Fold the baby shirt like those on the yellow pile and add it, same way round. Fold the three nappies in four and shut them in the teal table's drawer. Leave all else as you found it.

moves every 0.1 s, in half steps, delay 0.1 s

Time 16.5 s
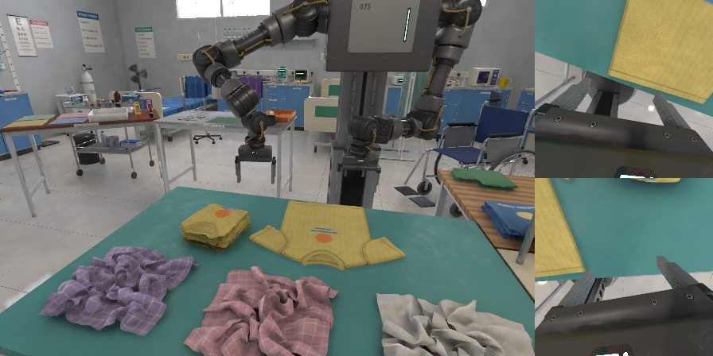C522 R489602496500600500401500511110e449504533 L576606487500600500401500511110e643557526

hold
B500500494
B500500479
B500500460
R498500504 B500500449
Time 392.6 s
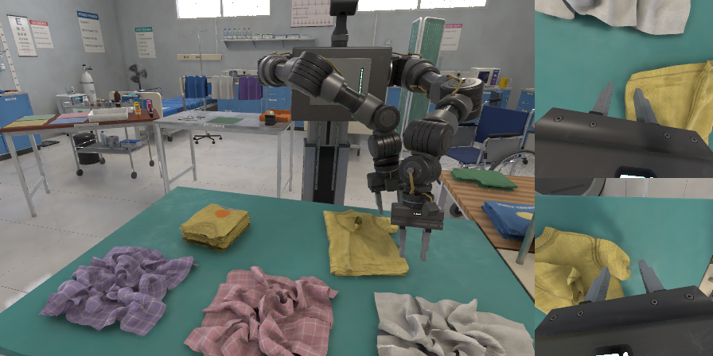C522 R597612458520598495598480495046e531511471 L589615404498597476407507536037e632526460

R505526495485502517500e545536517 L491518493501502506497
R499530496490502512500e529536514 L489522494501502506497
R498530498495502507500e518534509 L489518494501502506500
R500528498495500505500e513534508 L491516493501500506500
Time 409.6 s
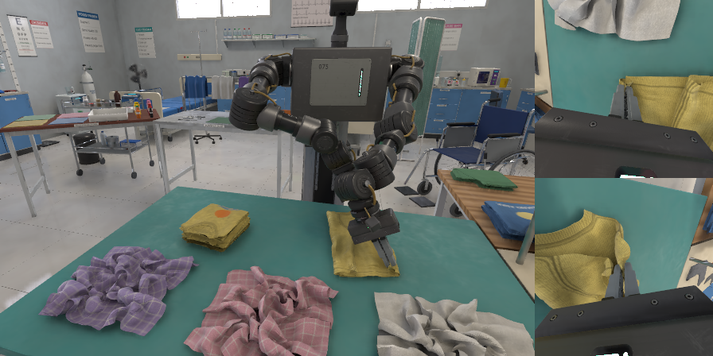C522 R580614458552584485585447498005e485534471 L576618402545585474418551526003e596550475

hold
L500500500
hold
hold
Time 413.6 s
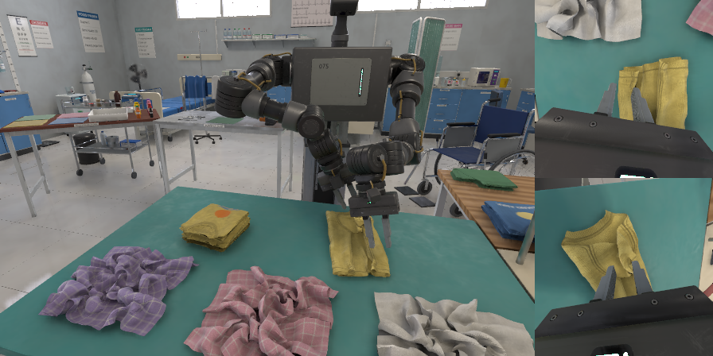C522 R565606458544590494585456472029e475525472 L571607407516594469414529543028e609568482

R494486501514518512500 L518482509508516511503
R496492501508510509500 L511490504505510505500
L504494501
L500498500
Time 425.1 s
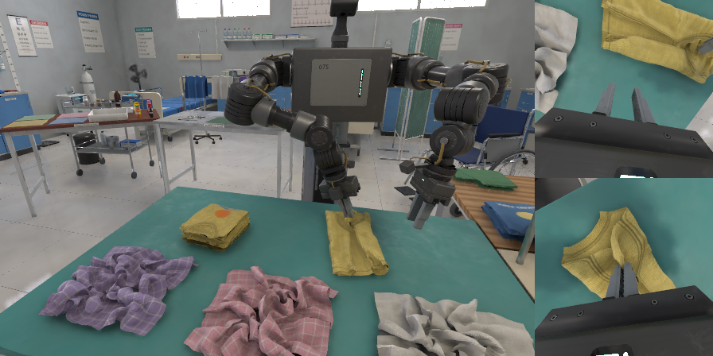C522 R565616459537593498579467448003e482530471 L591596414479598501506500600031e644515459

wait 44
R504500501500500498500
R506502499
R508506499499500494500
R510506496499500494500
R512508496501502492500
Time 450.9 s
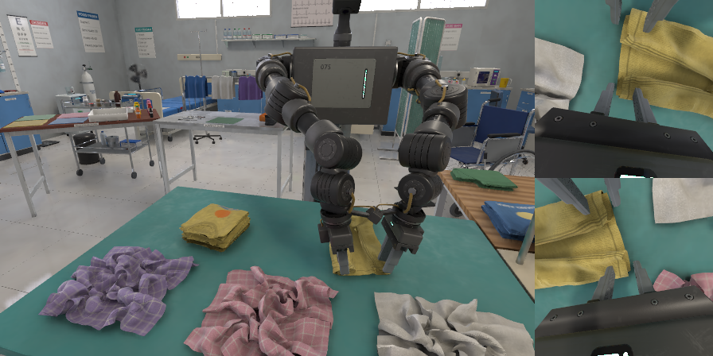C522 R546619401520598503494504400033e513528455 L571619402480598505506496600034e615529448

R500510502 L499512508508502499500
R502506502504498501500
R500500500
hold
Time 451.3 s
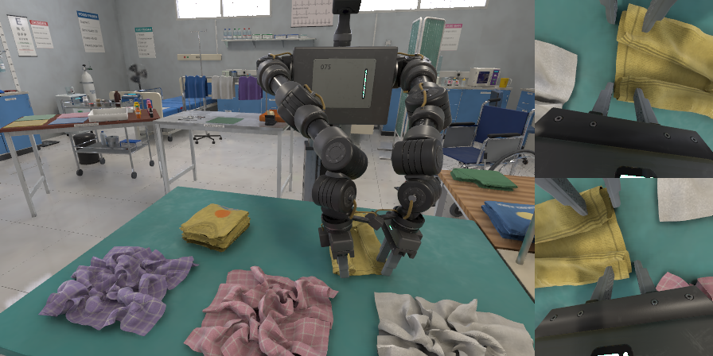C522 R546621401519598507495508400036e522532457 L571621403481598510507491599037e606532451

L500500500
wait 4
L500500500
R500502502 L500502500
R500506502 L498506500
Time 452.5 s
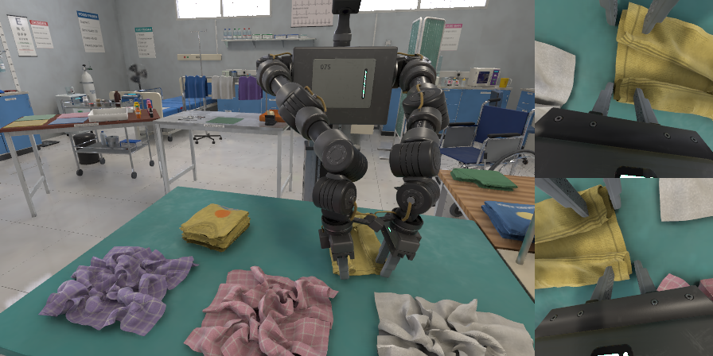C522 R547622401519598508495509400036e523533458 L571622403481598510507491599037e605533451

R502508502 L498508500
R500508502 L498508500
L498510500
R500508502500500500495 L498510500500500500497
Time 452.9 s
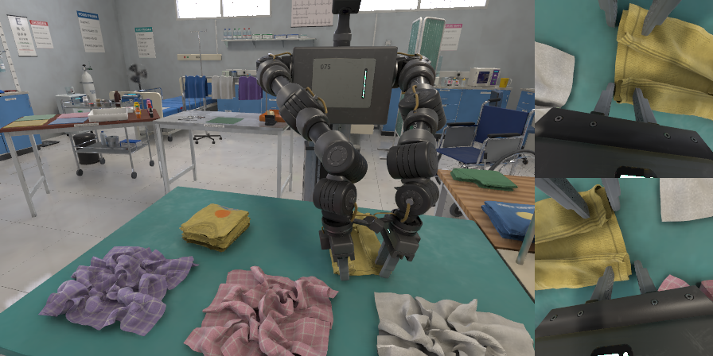C522 R547623401519598507495508400037e524534458 L571623403481598510507492599034e603533452

L500508500
hold
hold
R500508500502500500495 L500508500500500500497
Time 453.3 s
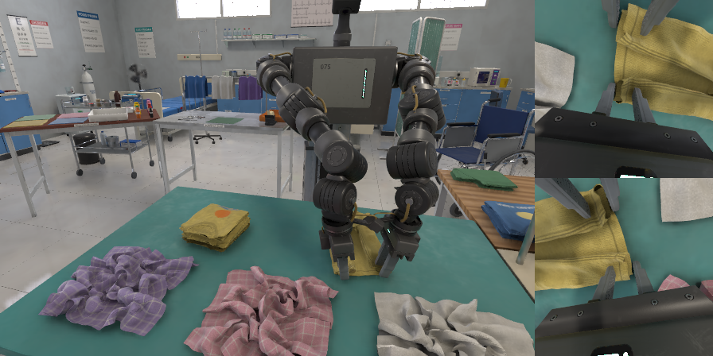C522 R547623401519598507495508400032e523534458 L571623403481598509507492599031e603534452

hold
R500508500502500500496 L500508500500500500495
hold
R500508498500500500496 L500510498500500500496
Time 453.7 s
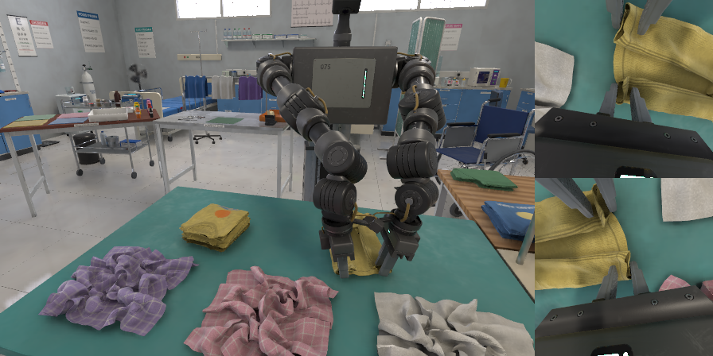C522 R547623401519598508495509401023e524534458 L571623403481598510507492599024e603534452

hold
R500508498500500500495 L500510498500500500496
L500508498
R500508498500500500496 L500508498500500500495
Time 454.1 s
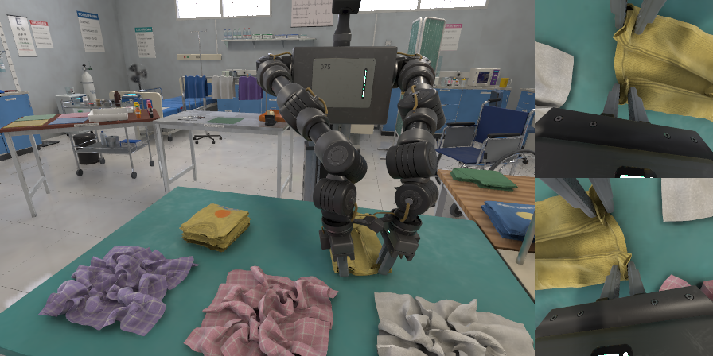C522 R547623401519598508495509401015e524534458 L571623403481598510507491599017e603534452

hold
R500508498500500500497 L500510498500500500497
hold
R500508498500500500497 L500510498500500500497
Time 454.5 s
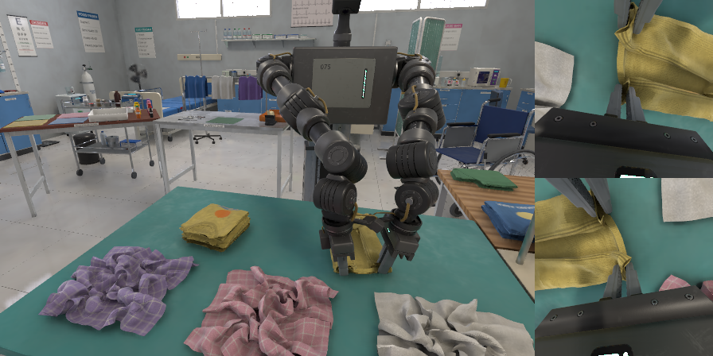C522 R547623401519598508495509401009e524534458 L571623403482598510507491599010e603534452

hold
R500510498 L500508498
hold
L500510498
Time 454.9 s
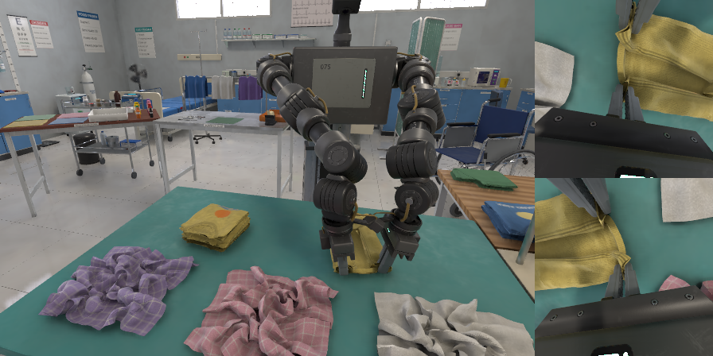C522 R547623401519598508495509401006e524534458 L571623403482598510506491599007e603534452

R500508498500500500490
hold
hold
L500508498
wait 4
L500510500
hold
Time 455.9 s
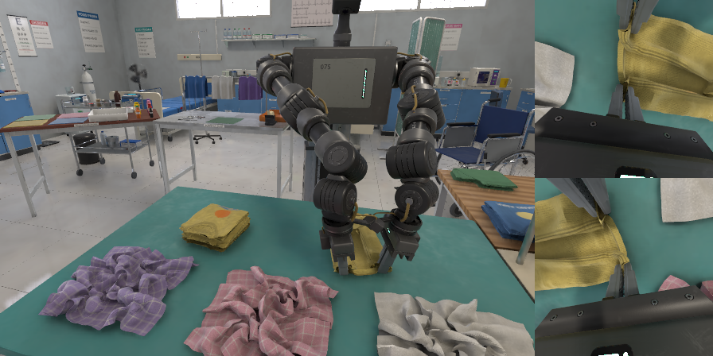C522 R547623401519598508495509401004e524534458 L571623403482598510506491599007e602534452

L500508500
hold
R500510500
L500510498
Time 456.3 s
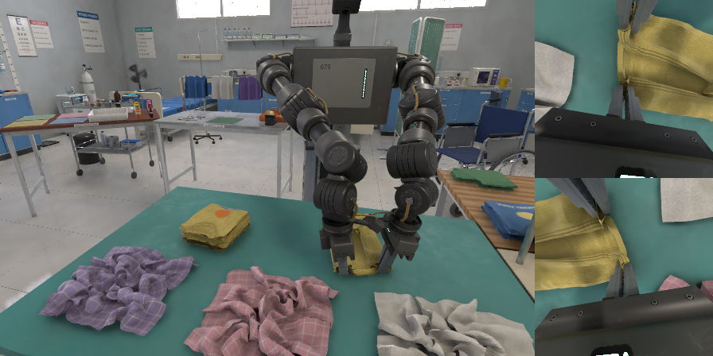C522 R547623401519598508495509401004e524534458 L571623403482598510506491599007e603533452

R500508500
hold
hold
hold
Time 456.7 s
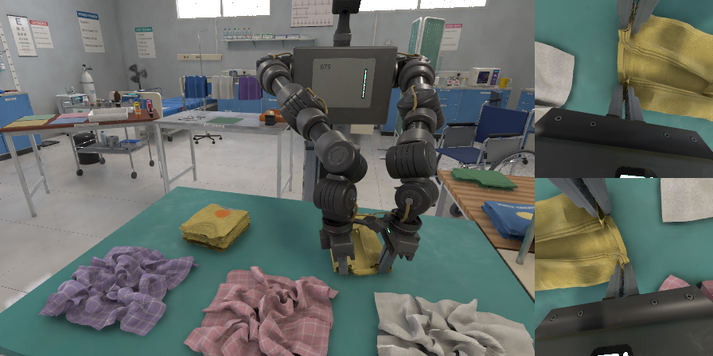C522 R547623401519598508495509401004e524534458 L571623403482598510506491599007e602534452

L500508500
hold
hold
R500510500
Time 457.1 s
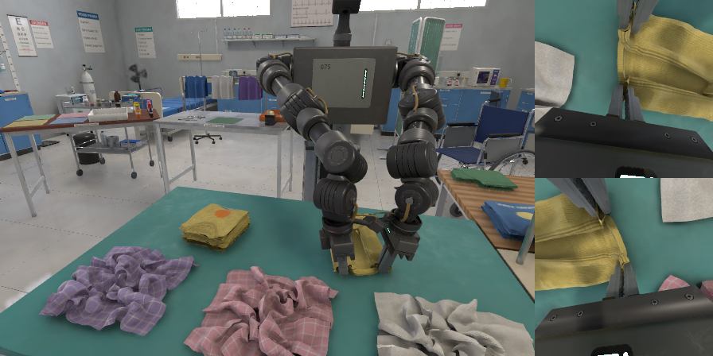C522 R547623401519598508495509401004e524534458 L571623403482598510506491599007e603533452

hold
R500508500 L500510498
hold
hold
hold
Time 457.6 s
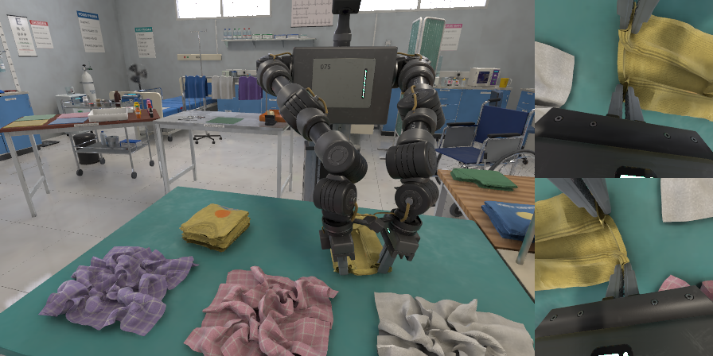C522 R547623401519598508495509401004e524534458 L571623403482598510506491599007e602534452

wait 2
L500508500
hold
R500510500
L500510500
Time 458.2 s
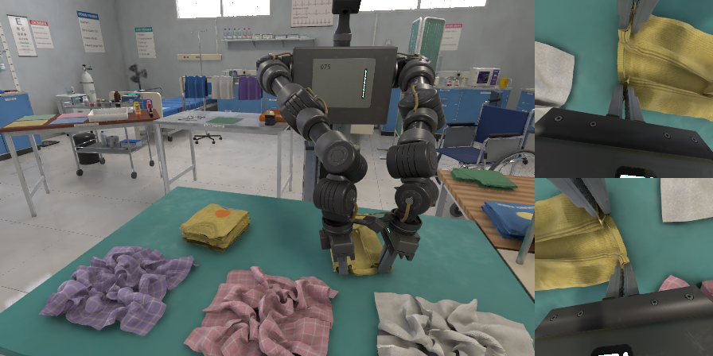C522 R547623401519598508495509401004e524534458 L571623403482598510506491599007e603533452

R500508500
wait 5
L500508498
R500510500
hold
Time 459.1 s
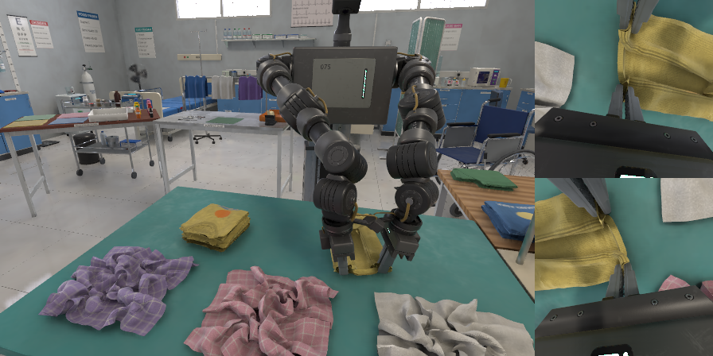C522 R547623401519598508495509401004e524534458 L571623403482598510506491599007e603534452

L500510500
R500508498
hold
hold
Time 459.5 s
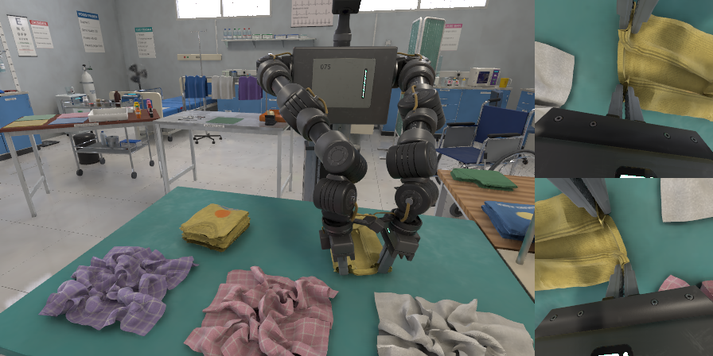C522 R547623401519598508495509401004e524534458 L571623403482598510506491599007e603534452

R500510500
hold
R500508500 L500508500
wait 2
L500510498
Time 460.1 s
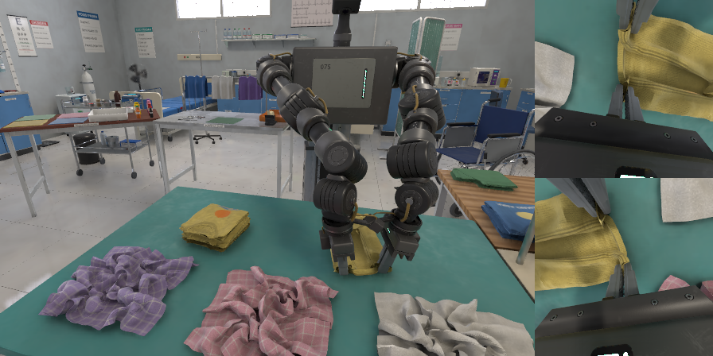C522 R547623401519598508495509401004e524534458 L571623403482598510506491599007e603533452

hold
hold
hold
R498504502498502498500e478490491 L501506506e531496489
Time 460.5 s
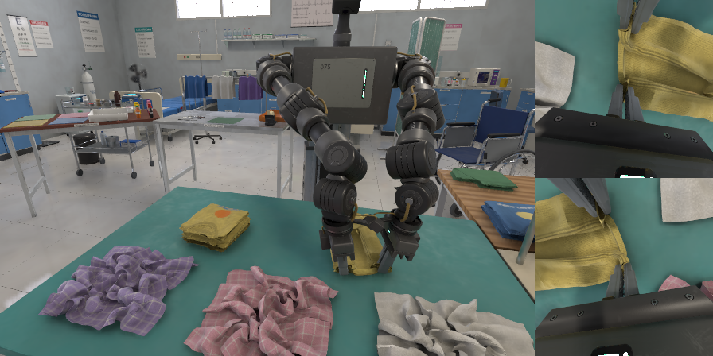C522 R547623401519598508495509401004e524534458 L571623403482598510506491599007e602534452

R499494508e455476483 L501494508496500503500e561490478
R500480512496500499500e428464480 L502480512494500503500e591482473
R503466518496500499500e416462481 L502466512492500503500
R503456520494500499500 L503456518
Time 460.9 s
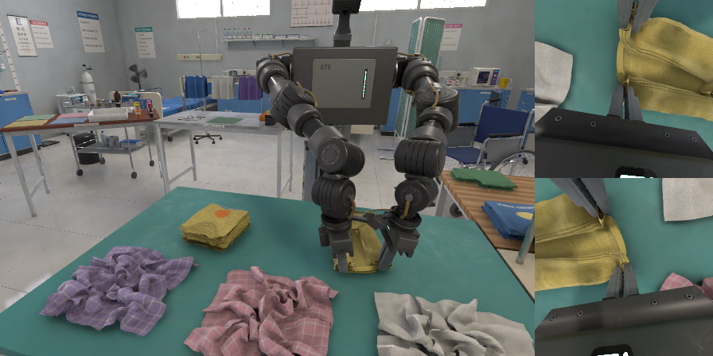C522 R547621403520598505494507400004e517530456 L571621404481598508507493600005e611532449

R504454524494500499500 L501452520494500503500
R502454524494500499500 L502456524496500503500
R502458526496500499500 L504460524496500503500
R505460528 L504462526498500500500e542476495
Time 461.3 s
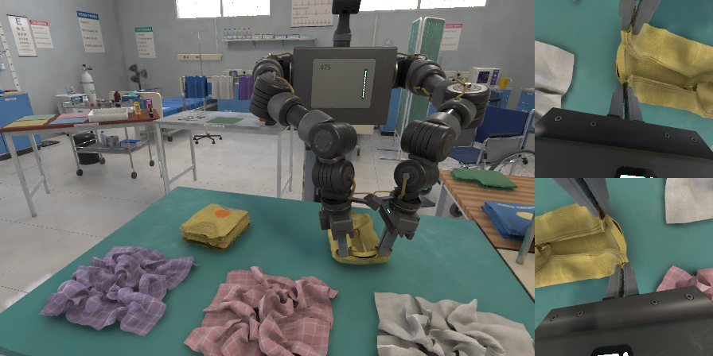C522 R547613407520598501494503400004e502524454 L571612408479598504507497600005e626528446

R505460530498500500500e457468499 L503460530498500500500e538466496
R504460536498500500500 L504460534498500500500e540462495
R502462538 L504462536498500500500e536466496
R505464540498500498500 L506464536498500500500e532468497
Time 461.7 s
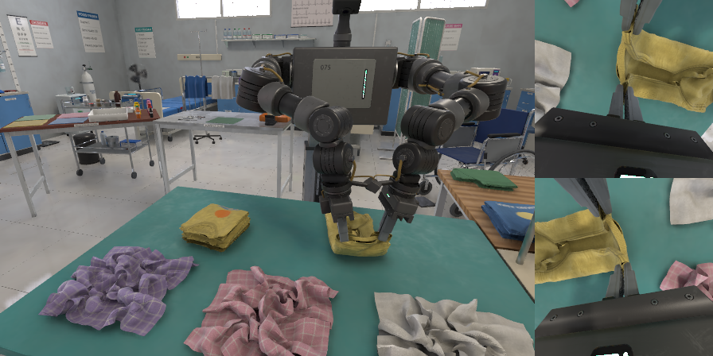C522 R548605413520598500494501400004e493519453 L572605414479598502506499600005e634523445

R504466538 L506466536498500500500e530474499
R505470540496500501500 L504470538498500500500e529480501
R505474542496500501500 L504472538496500501500e526484500
R507474543494500501500 L505474540494500501500
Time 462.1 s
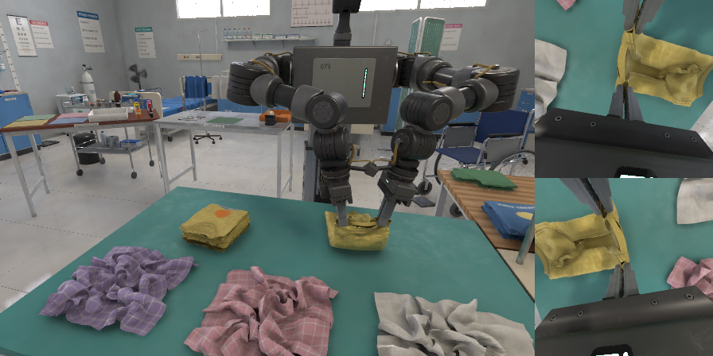C522 R549599420521598498494499400004e487515454 L573599420479598500506501600005e640518445

R505476544494502499500 L507476541494498501500
R505474544492502499500 L505476542492498501500
R506480546492500499500 L505478542492498499500
R506484548490500502500 L505484544490500500500e516480501
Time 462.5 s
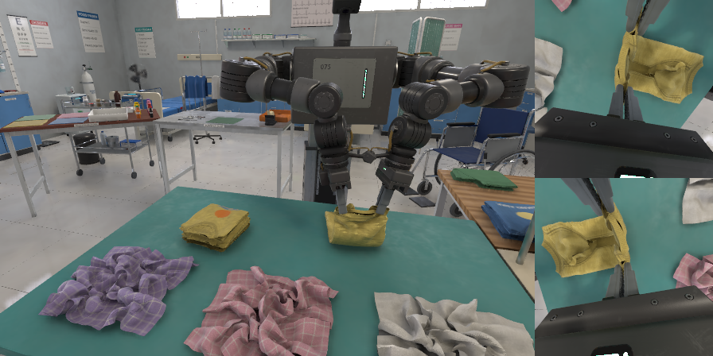C522 R550594428521598493493494400004e481513455 L574594428478598495505506600005e645516446

R506490548490500502500 L505490544490500500500e512472500
R506498548490502502500 L508500545490500502500e512480500
R506506550488502500500 L506504546490498502500
R507514554486502500500 L506512550488498502500
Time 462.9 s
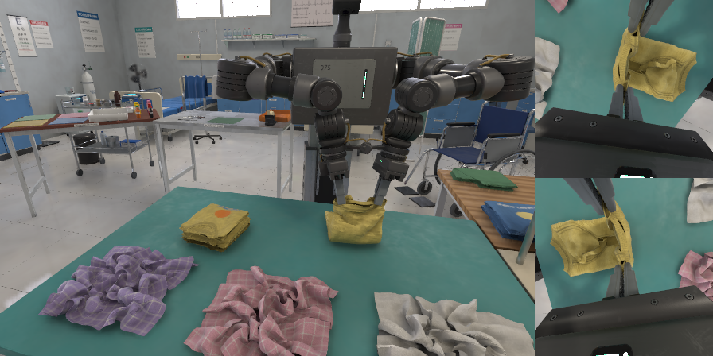C522 R551593437520597487493488401004e479512456 L575593436478597489505513599005e648512446

R507518556486500500500 L507518552486500500500
R507520554486500500500e517498495 L506522550486500500500
R506520550486500500500e525486494 L506522546486500500500
R505518540488502502500 L504518536488498502500e484506499
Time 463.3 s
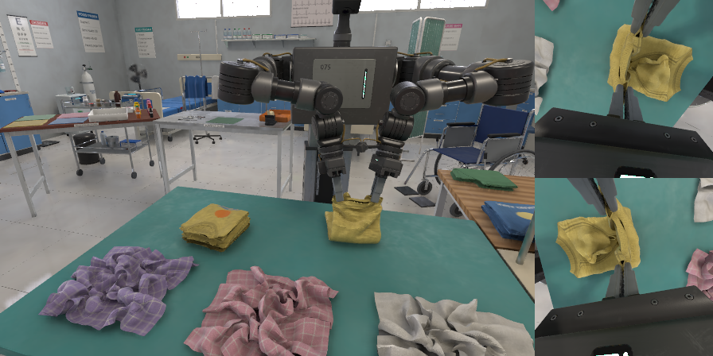C522 R552596447520595478492479403004e480514455 L576596445478595480504521598005e648514446

R503514528492502501500 L503514528492498501500e482498499
R501510516 Le489494498
R499504506498500500500
L500500500
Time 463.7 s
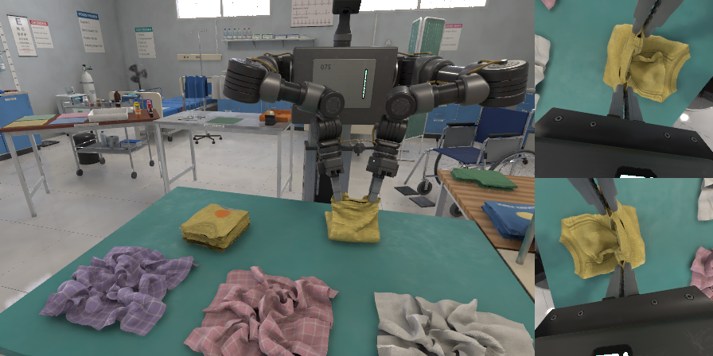C522 R553598452519594473491474404004e485513454 L576598450477594475503526597005e646515446

hold
hold
hold
L500500500498500500500
hold
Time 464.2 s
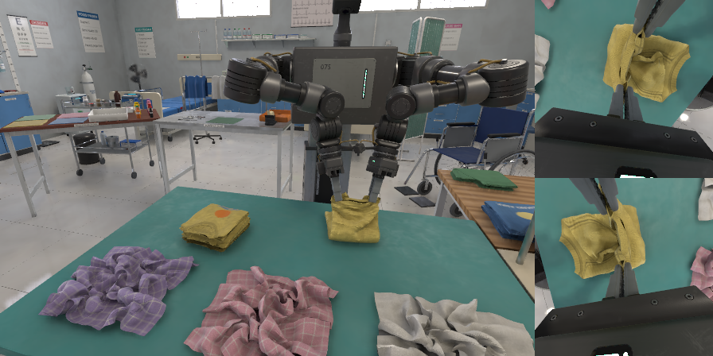C522 R553598452519594473491474404004e485513454 L577598450477594475503526597005e646514446

hold
hold
R502508512494500499500 L502510512496500499500
R504520526488500500500e534500494 L502520526490500500500e469502495
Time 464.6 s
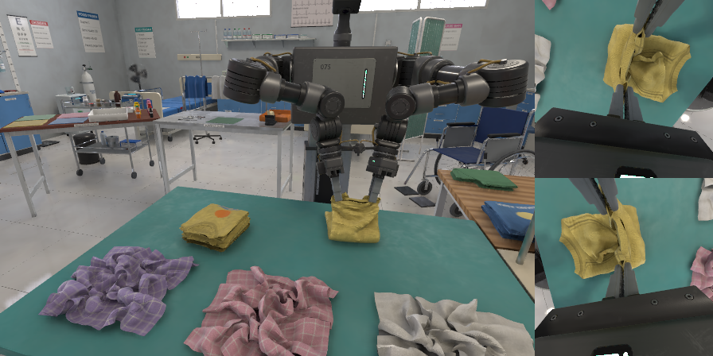C522 R553598452519594473491474404004e485513454 L577599450477594475503527596005e646514446

R505532542484502501500e561498492 L505530540486498500500e450504494
R506536550482502501500e584502490 L506534546482498501500e432506493
R506538550484502503500e592510493 L508538545484498501500e421512499
R505538544484502503500e601512497 L505540540484498501500e411510499
